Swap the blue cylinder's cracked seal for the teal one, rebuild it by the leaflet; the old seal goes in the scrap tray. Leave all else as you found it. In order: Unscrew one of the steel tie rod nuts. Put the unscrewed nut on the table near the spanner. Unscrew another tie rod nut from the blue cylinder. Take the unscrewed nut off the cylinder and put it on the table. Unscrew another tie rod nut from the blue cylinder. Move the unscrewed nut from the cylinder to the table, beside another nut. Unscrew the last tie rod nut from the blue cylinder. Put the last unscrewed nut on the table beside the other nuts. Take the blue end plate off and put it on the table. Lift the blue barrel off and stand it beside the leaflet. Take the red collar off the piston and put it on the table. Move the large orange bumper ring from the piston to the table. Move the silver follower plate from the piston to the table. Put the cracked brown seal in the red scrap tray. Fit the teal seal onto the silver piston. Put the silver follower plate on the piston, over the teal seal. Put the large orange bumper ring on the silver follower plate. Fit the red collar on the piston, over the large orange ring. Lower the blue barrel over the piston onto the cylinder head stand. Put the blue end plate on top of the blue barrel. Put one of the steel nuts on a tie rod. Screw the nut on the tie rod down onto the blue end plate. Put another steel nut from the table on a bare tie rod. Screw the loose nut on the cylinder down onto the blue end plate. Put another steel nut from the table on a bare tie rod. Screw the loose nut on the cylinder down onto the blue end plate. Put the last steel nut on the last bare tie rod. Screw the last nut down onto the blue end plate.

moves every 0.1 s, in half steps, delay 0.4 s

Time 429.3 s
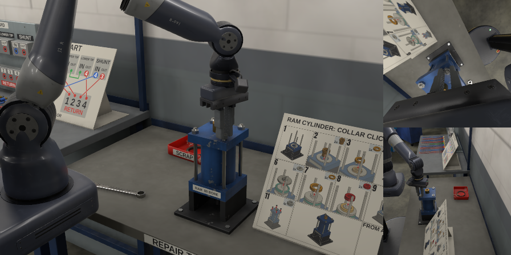C521 R520608511500600500416500445017e447506501

R498504500500606500500
R498504500500606500500
R498504500502606500500
R498504500502606500500
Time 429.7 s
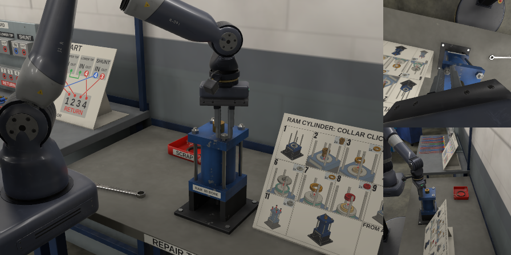C521 R520608511500600500402500521017e447506501

R498504500500606500500
R498504500500606502500
R498504500502606502500
R498504500502606500500
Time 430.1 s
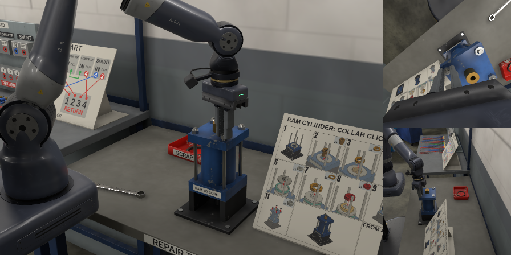C521 R520608511500600500446500584017e447506501

R498504498500606500500
R498504498500604500500
R498504498500606500500
R498504500500606500500
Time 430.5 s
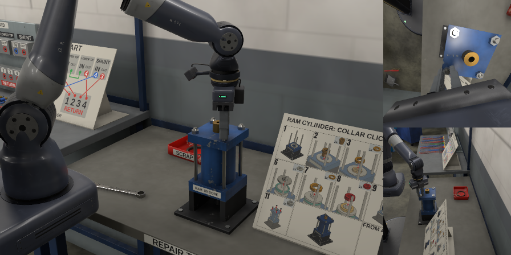C521 R520608511500600500522500597017e447506501

R498504500500604502500
R498504498500604502500
R498504498500608500500
R498504498500606500500
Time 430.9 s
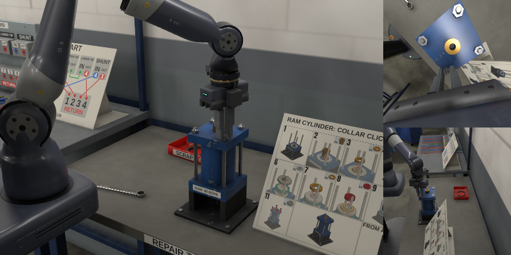C521 R520608511500600500586500552017e447506501

R498504498500606500500
R498504498500606500500
R498504498500598500510
R498504498500562500508
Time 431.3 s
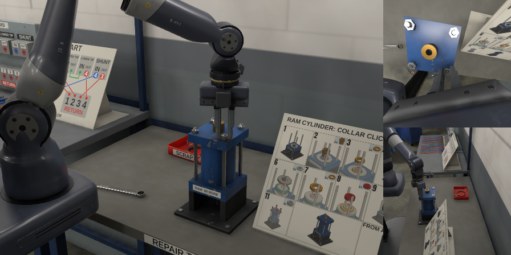C521 R520608511500600500597500475017e447506501

R498504500500522500500
hold
R498498500500492500500
R500498498500456500500
